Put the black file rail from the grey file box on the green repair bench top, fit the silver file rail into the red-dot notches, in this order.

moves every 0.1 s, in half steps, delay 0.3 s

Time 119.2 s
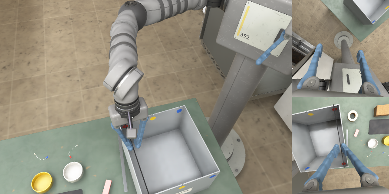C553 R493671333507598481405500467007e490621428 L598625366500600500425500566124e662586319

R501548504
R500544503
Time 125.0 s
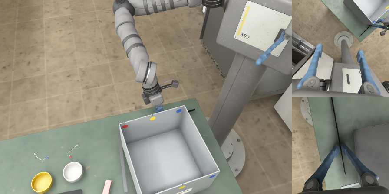C553 R520721388528594483532474409008e479646478 L598625366500600500425500566124e662586319

R443470480508570494500
R431474476509580491500
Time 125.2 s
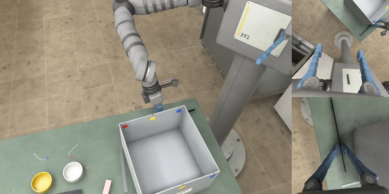C553 R520719388528594482529474408008e479645479 L598625366500600500425500566124e662586319

R426478473507584490500
R423482472506586488500
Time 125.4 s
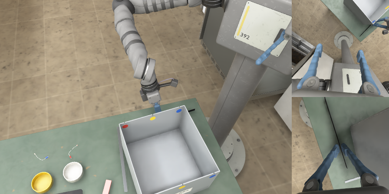C553 R517716387526595481516476404008e478644480 L598625366500600500425500566124e662586319

R423482472505588486503
R421484473504588485503
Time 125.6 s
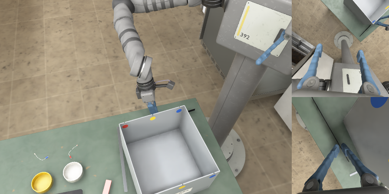C553 R512714385523595478494478403008e478643481 L598625366500600500425500566124e662586319

R421486473504588485503
R421488473503586483503
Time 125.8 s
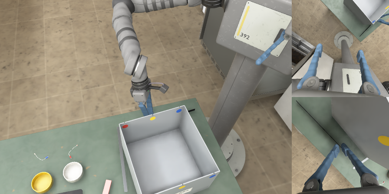C553 R506712383521594474471481406008e478644482 L598625366500600500425500566124e662586319

R423490472500586483503
R423492472497586480497
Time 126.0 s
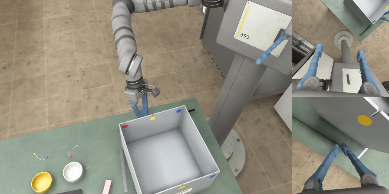C553 R499711381518594471448484416008e478644482 L598625366500600500425500566124e662586319

R423494472497582480500
R427500474497566482500
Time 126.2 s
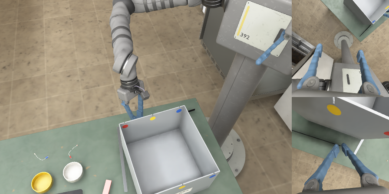C553 R493710378515594468428488432011e479644483 L598625366500600500425500566124e662586319

R436504477498548487500
R457506485498528494500
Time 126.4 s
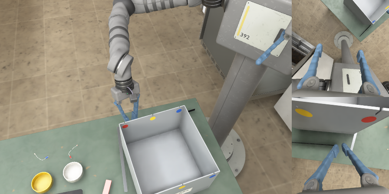C553 R487709376512593465413492451011e479645483 L598625366500600500425500566124e662586319

R476506490
hold
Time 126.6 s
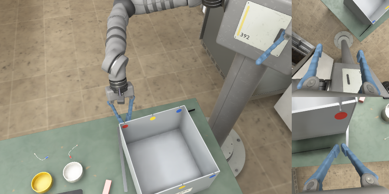C553 R480709374509592462404498471006e479646482 L598625366500600500425500566124e662586319

hold
hold
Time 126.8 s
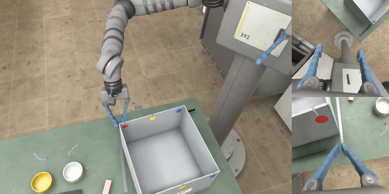C553 R476709372508592461402500480006e479647481 L598625366500600500425500566124e662586319

hold
R500522500
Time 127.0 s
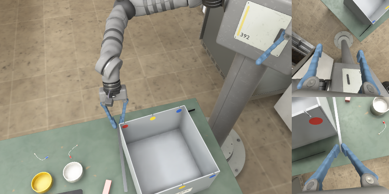C553 R475710372507592460402500482006e479647481 L598625366500600500425500566124e662586319

R498542501
R498556501
R500552500
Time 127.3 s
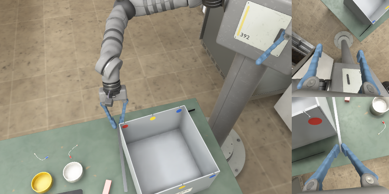C553 R475710372507591460402500482006e479647481 L598625366500600500425500566124e662586319

R500540500
R500530500
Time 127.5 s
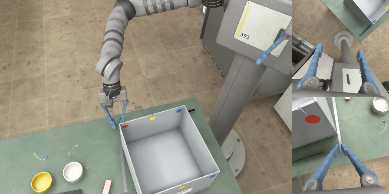C553 R475712372507592460402500482006e480648481 L598625366500600500425500566124e662586319

R500522500
R501520502
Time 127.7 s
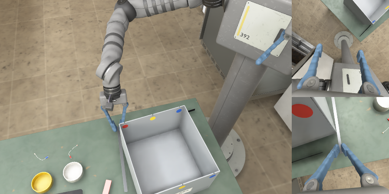C553 R474716372507592460402500482006e480650480 L598625366500600500425500566124e662586319

R498514511508500501500
R495512521517500503500
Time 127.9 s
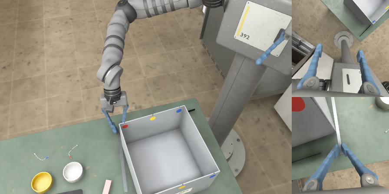C553 R474720372507591460402500482006e480652480 L598625366500600500425500566124e662586319

R490514537528502504500
R488514551536502506500
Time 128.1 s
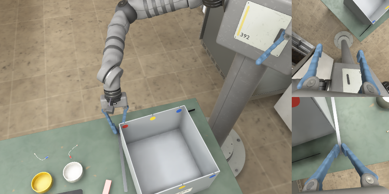C553 R475721372507591460402500482006e481652480 L598625366500600500425500566124e662586319

R485514561543502508500
R484514563548502507500
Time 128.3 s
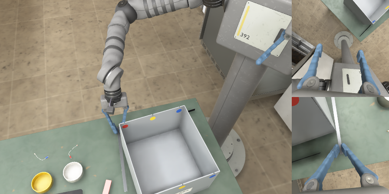C553 R474721373507593463402500482006e480652479 L598625366500600500425500566124e662586319

R488514561544510505500
R494512556538522505500
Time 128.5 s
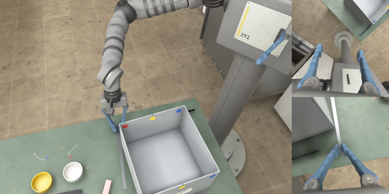C553 R474721376505596471402500483006e480650477 L598625366500600500425500566124e662586319

R509512546527534503500
R524510532516542501500
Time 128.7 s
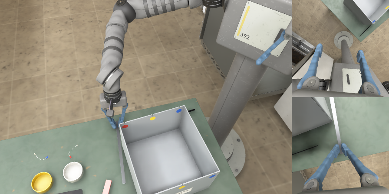C553 R472722380503598483401500483006e479647474 L598625366500600500425500566124e662586319

R538510525507548500500
R547510520504550499497
